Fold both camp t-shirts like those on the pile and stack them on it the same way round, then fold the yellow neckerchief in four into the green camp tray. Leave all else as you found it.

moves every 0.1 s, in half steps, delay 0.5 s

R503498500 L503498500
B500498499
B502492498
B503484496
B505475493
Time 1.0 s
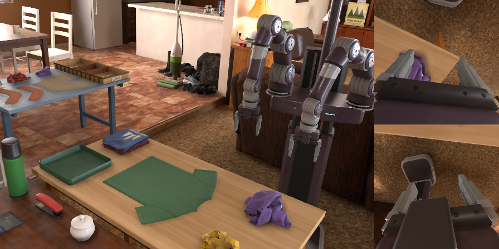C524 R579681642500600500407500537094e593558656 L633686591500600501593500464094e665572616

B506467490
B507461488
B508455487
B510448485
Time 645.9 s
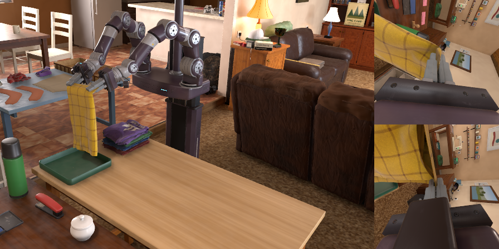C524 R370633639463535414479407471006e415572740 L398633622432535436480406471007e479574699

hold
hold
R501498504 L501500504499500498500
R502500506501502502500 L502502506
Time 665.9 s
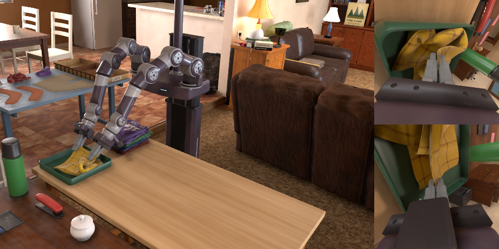C524 R369719644470572437457431442006e404622717 L394720624448572454457432441007e458626681

hold
hold
hold
hold
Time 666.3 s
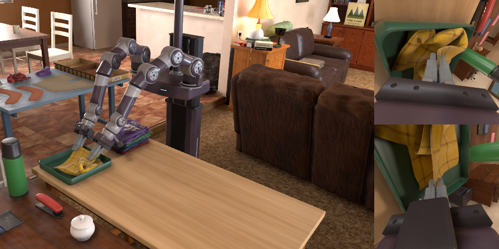C524 R369719644470572437457431442006e404622717 L394720624448572454457432441007e458626681

hold
hold
hold
hold
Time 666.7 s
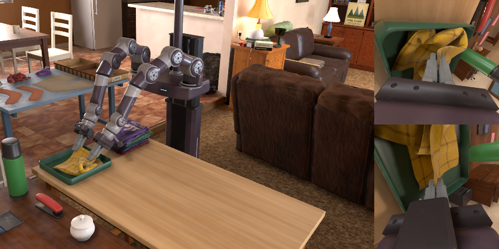C524 R369719644470572437457431442006e404622717 L394720624448572454457432441007e458626681

hold
hold
hold
hold
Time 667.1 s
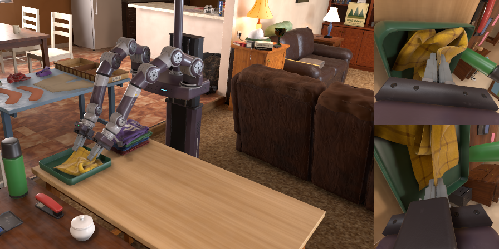C524 R369719644470572437457431442006e404622717 L394720624448572454457432441007e458626681

hold
hold
hold
hold
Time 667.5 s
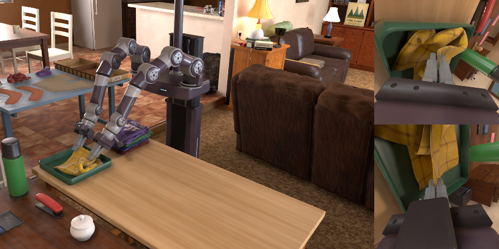C524 R369719644470572437457431442006e404622717 L394720624448572454457432441007e458626681

hold
hold
L502498503
hold
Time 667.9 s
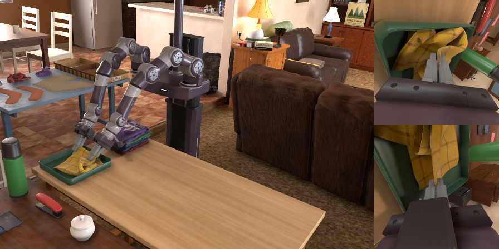C524 R369719644470572437457431442006e404622717 L394720624448572454457432441007e458626681

hold
hold
hold
hold
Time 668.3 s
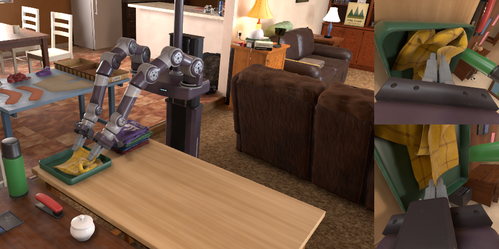C524 R369719644470572437457431442006e404622717 L394720624448572454457432441007e458626681

hold
hold
hold
hold
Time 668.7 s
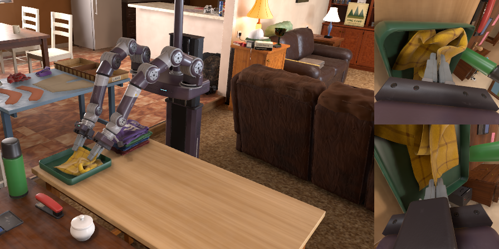C524 R369719644470572437457431442006e404622717 L394720625448572454457432441007e458625682

hold
hold
hold
hold
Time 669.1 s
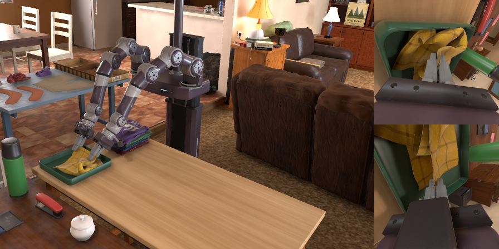C524 R369719644470572437457431442006e404622717 L394720625448572454457432441007e458625682

hold
hold
hold
hold
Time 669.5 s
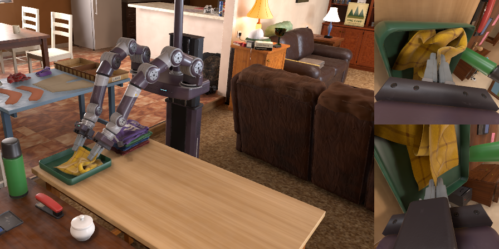C524 R369719644470572437457431442006e404622717 L394720625448572454457432441007e458625682

hold
hold
hold
hold
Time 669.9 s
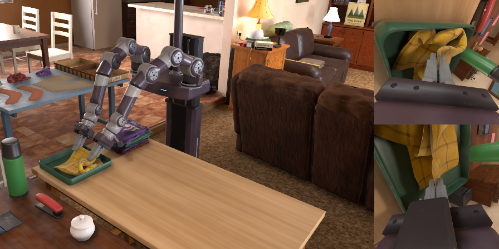C524 R369719644470572437457431442006e404622717 L394720625448572454457432441007e458625682

hold
hold
hold
hold
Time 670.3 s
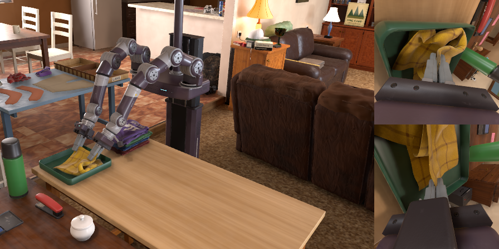C524 R369719644470572437457431442006e404622717 L394720625448572454457432441007e458625682

hold
hold
hold
hold
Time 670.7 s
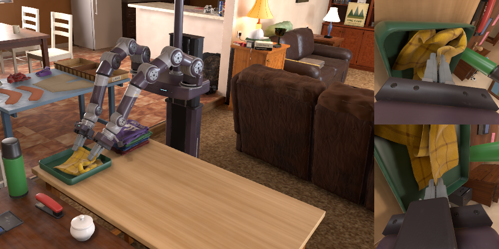C524 R369719644470572437457431442006e404622717 L394720625448572454457432441007e458625682

hold
hold
hold
hold
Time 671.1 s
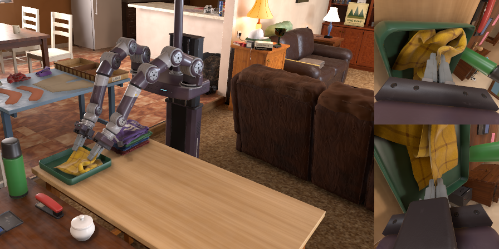C524 R369719644470572437457431442006e404622717 L394720625448572454457432441007e458625682

hold
hold
hold
hold
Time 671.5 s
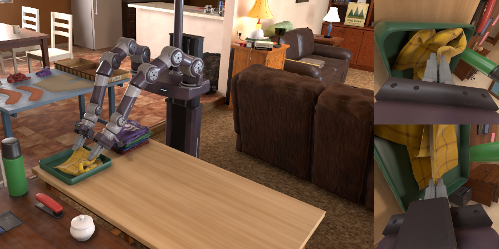C524 R369719644470572437457431442006e404622717 L394720625448572454457432441007e458625682

hold
R498488497498498501500 L498488497498500501500
R496478491497498502500 L494478492495500504500
R494470489496500501500 L493472490495500504500
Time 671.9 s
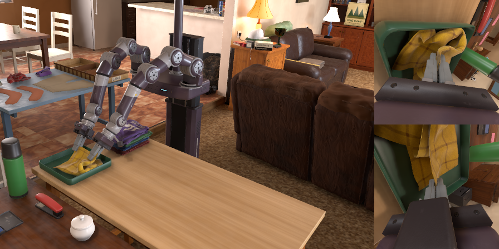C524 R369719644470572437457431442006e404622717 L394720625448572454457432441007e458625682

R494466489495500504500 L496470491495500504500
R496466491495498504500 L497468492495502504500
R497466492 L496466495495502504500
R497464492497500502500 L496464495495500504500
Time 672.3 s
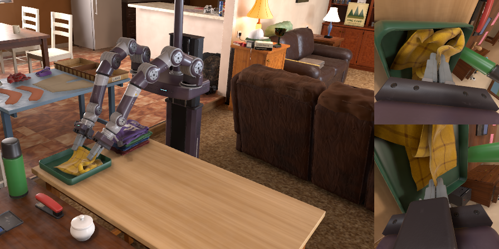C524 R368717643470571436458430442006e404621717 L394719624448571453458431441007e458625682

R498462491495500504500 L497460492495500504500
R498456491492498503500 L498458494495500504500
R498450491491498504500 L499456496494500505500
R498452494494498505500 L499450496492500506500
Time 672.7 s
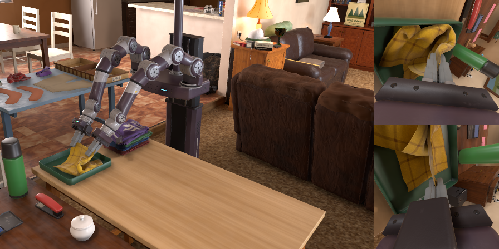C524 R367710641469568434460427444006e404618718 L392713622446568451459428445007e458622681

R500448493494500505500 L501448494493500508500
R500446493491500504500 L500446493495500506500
R500444493491498504500 L502448496494500505500
R501446494494498505500 L502446496492500506500
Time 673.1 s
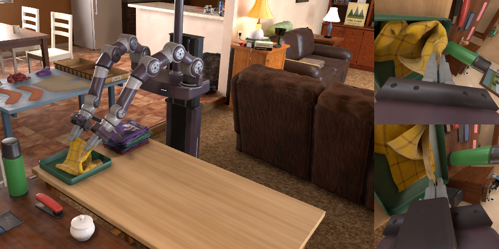C524 R366702639468565431462424447006e404612719 L391704620444565448461424447007e459616682

R502446496492498506500 L502446499492502506500
R506446498491498504500 L506448501494502505500
R508448501492498503500 L508448501494500505500
R512448503492498503500 L511446504494498505500
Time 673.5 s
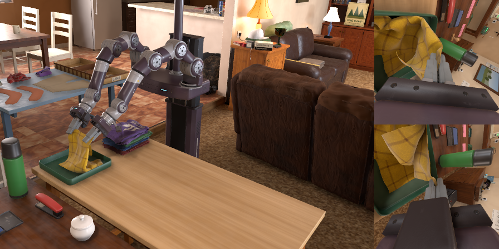C524 R366691637466559427465420451006e405606720 L391693618441559445465420451007e461610683

R514446505492498503500 L513446508494500505500
R515448507494498505500 L516450508492500506500
R516452508494498505500 L517452510492500506500
R518456507492498503500 L517456510494500505500
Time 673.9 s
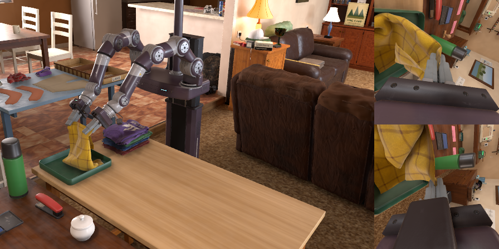C524 R367679636466554423468416456006e407599723 L392682618438554443468416456007e464602685

R516458505492498503500 L516458508495500504500
R518462507494498502500 L516462508495500504500
R518466507496498501500 L518464507
R518466507496498501500 L519466509497500502500
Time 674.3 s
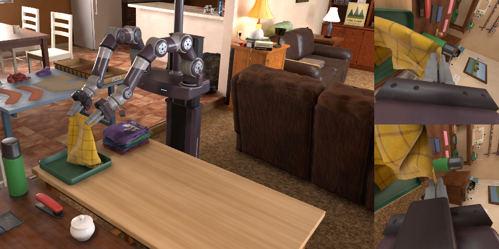C524 R370667637465548420472413460006e410589727 L396670620436547439472412461007e468593689

R519470509497496502500 L519468509497498502500
R519472509497496502500 L519470509497498502500
R519476509496498501500 L519474509497500502500
R512484506 L512484506
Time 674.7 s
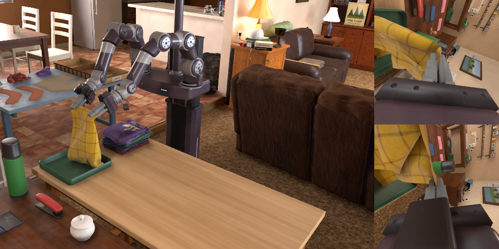C524 R373660639465544417474411464006e412585730 L399662621435544438474410464007e471588691

hold
hold
R498500501
L501498502
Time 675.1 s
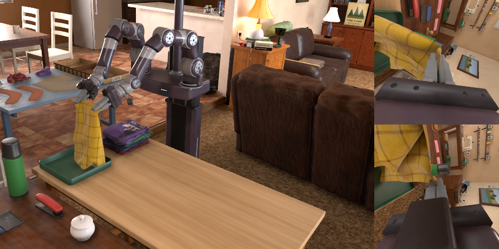C524 R377653641467541415475409466006e415580734 L403655623435541436476409466007e476582694

hold
hold
R502498503
hold
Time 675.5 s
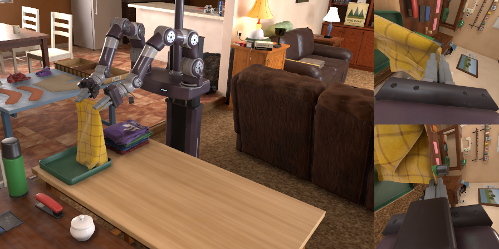C524 R378653641467541415475409466006e415579734 L404655623435541436476409466007e476581694

hold
hold
hold
R502496503 L501496502
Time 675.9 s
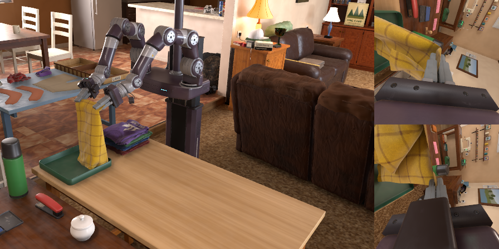C524 R378652641467540415475409467006e415579734 L404655623435541436476409466007e476581694

R501490502e499492498 L501490502e498496501
R501480502e498482497 L501478502e498486501
R501468502e498470497 L502468503e497472500
R502458503e499462498 L502458503e497462500
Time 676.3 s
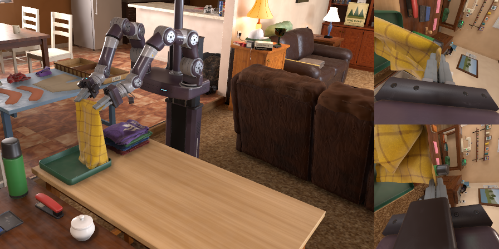C524 R378652641467541415475409466006e415579734 L404655623435541436476409466007e476581694

R501448502e500456503 L501448502e500456500
R501448502e500456503 L501446502e501456502
R501452502e498458501 L501454502e498460501
R500456503e499460498 L501458502e497462500
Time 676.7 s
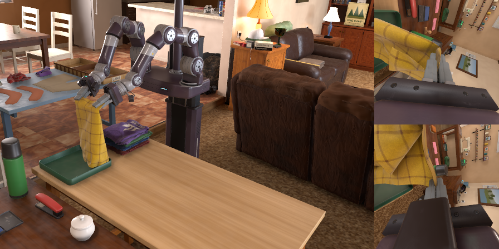C524 R378648641467541415475409466006e415575734 L404651623435541436476409466007e476578695

R500458503e499462498 L501458502e497462500
R501460502e499464498 L501460502e497462500
R501458502e499464498 L501460504e497464500
R501460502e499464498 L502460503e497464500
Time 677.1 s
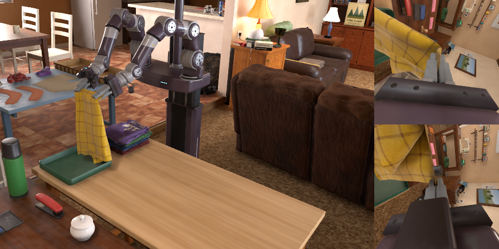C524 R378639641467541415475409466006e415567735 L404641623435541436476409466007e477570695

R502460503e499464498 L502458503e497464500
R502462503e499464498 L501462502e496464498
R501460502e499464498 L501460502e496464498
R500460500e499464498 L501460502e497464500
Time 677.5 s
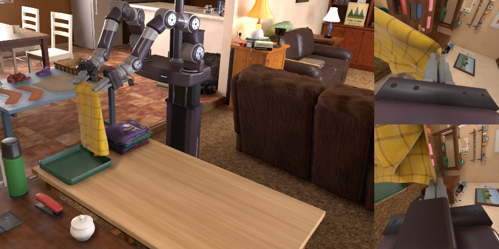C524 R378630641467541415475409466006e415558735 L404632623435541436476409466007e477561695

R501462502e499464498 L501462502e497466500
R501462504e499464498 L501462502e497466500
R501462504e499464498 L501460502e497466500
R501460502e499464498 L502460503e497464500
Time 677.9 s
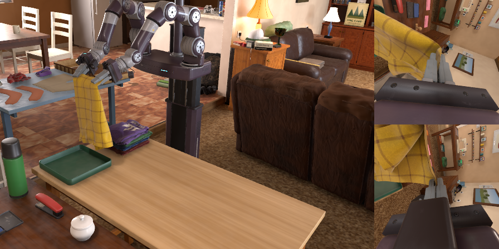C524 R378622641467540415475409466006e415550735 L404624623435541436476409466007e477553695

R501466502e498468497 L502466503e496468498
R502476503e497474492 L501476502e494474495
R502488503 L501488502
hold
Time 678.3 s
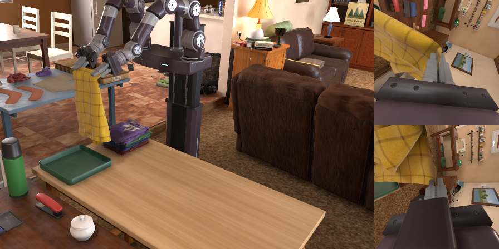C524 R378612641467541415475409466006e415540735 L404615623435541436476409466007e477542695

R501498502
L501494504498500501500
L501496504
hold
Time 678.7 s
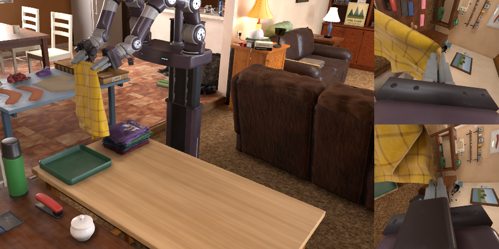C524 R378607641467541415475409466006e415534734 L404610623435541436476409467007e476537695

hold
hold
hold
hold
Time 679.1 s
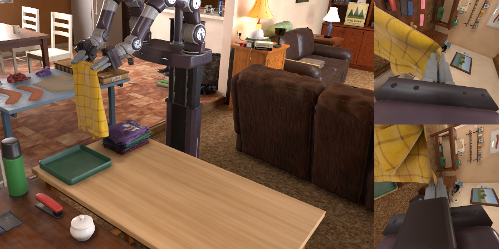C524 R378607641467541415475409466006e415534734 L404610623435540436476409467007e476537695

hold
hold
hold
hold
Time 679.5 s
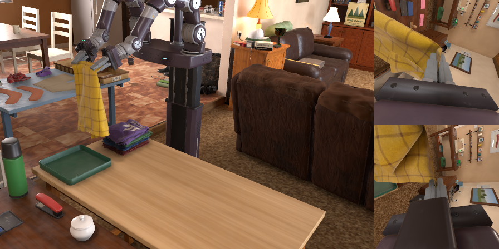C524 R378607641467541415475409466006e415534734 L404610623435540436476409467007e476537695

hold
hold
hold
hold
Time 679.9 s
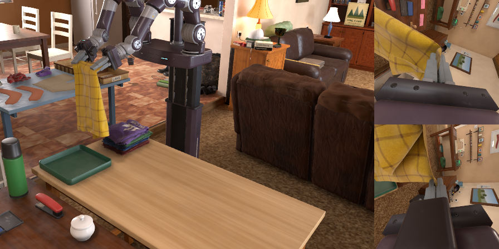C524 R378607641467541415475409466006e415534734 L404610623435540436476409467007e476537695

hold
hold
hold
hold
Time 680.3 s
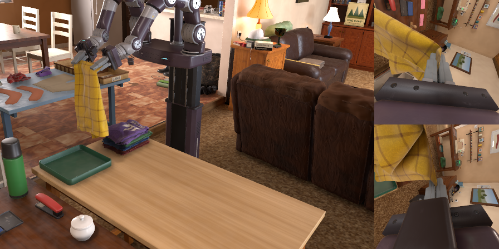C524 R378607641466541415475409466006e415534734 L404610623435540436476409467007e476537695

hold
hold
hold
hold
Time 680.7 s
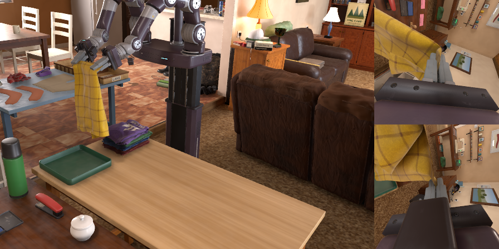C524 R378607641467541415475409466006e415534734 L403610623435540436476409467007e476537695

hold
hold
hold
hold
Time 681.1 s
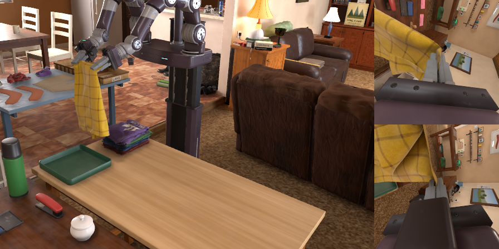C524 R378607641467541415475409466006e415534734 L404610623435540436476409467007e476537695

hold
hold
hold
hold
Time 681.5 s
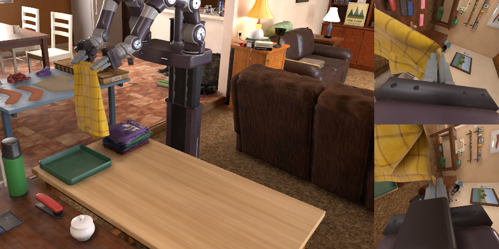C524 R378607641467541415475409466006e415534734 L403610623435540436476409467007e476537695

hold
hold
hold
hold
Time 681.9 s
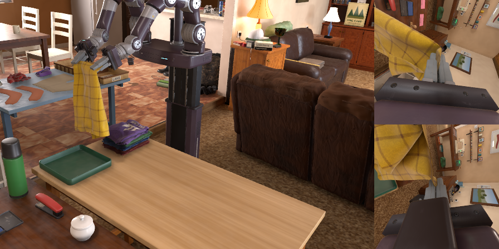C524 R378607641467541415475409466006e415534734 L404610623435540436476409467007e476537695

hold
hold
hold
hold
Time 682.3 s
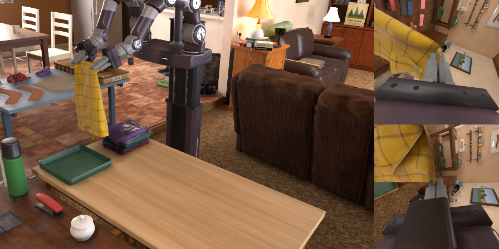C524 R378607641467541415475409466006e415534734 L404610623435540436476409467007e476537695

hold
hold
hold
hold
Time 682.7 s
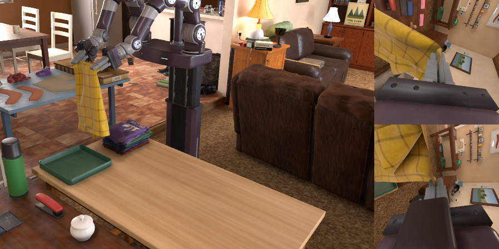C524 R378607641467541415475409466006e415534734 L403610623435540436476409467007e476537695

hold
hold
hold
hold
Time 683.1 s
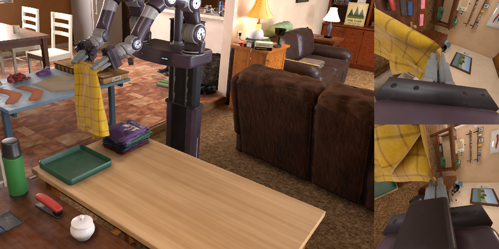C524 R378607641467541415475409466006e415534734 L404610623435540436476409467007e476537695

hold
hold
hold
hold
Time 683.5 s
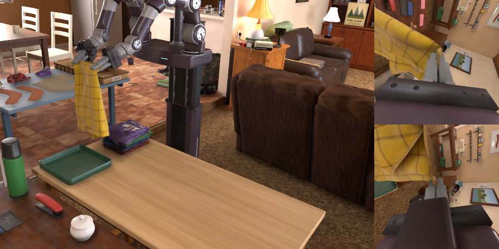C524 R378607641467541415475409466006e415534734 L404610623435540436476409467007e476537695

hold
hold
hold
hold
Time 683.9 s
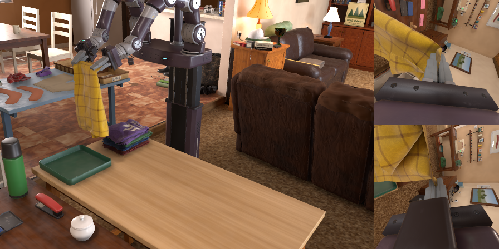C524 R378607641467541415475409466006e415534734 L403610623435540436476409467007e476537695

hold
hold
hold
hold
